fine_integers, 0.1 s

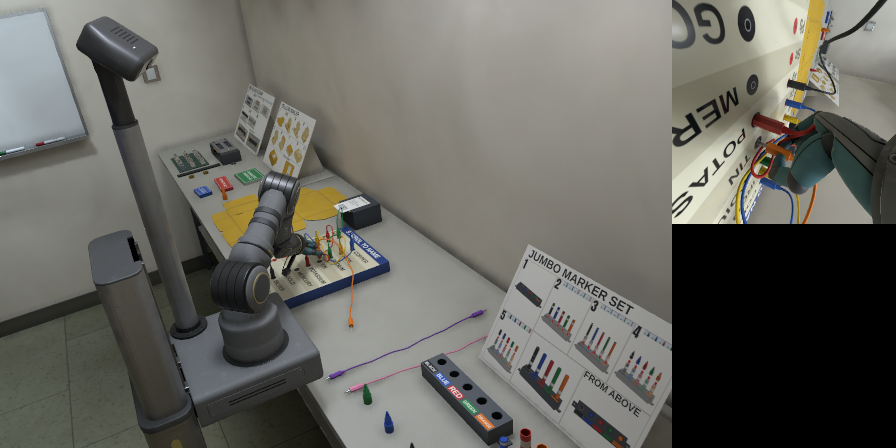R 401 466 69, 80 -7 -60, 8 100 0, 2, tips 14 28 90, 16 47 92, 5 38 52. Base. Camera -108 -1091 981, 31 84 -45, 90 -41 -14
40077,46597,6924,904,22139,-476,164,1431,2826,9016,1556,4733,9178,518,3766,5237,0,0,0

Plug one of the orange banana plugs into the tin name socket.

39490,46405,6001,907,22659,-493,0,1735,4519,8019,1970,3027,7975,516,3775,5315,-1,-6,0
